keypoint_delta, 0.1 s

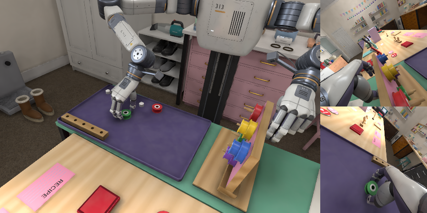R -105 514 627, 0 100 0, -68 0 -73, 39, tips 15 19 125, 24 74 125, 6 74 125, -10 40 67, -21 39 60. L 317 373 401, -26 95 -18, 45 29 85, 46, tips 15 -16 124, 24 -78 126, 7 -77 125, -10 -40 66, -21 -39 59. Base. Camera 535, 3 60 80, 100 -6 0

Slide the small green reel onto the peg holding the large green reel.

R500500500487500487511500513t500505500i500495500m500495500r500500499l500500500 L500500500497499497501502505t500501500i500500500m500500500r500500500l500500499 B500500500
